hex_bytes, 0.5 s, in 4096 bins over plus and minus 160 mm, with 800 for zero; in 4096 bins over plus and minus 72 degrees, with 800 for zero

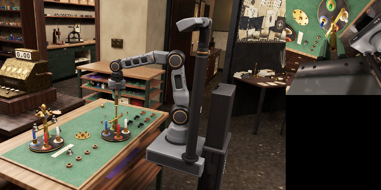R -138 458 1382, 0 100 -1, 95 1 32, 21. Base. Camera 731, 1 30 95, 100 -4 0

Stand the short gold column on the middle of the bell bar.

8038018A1800800800FD7800800800
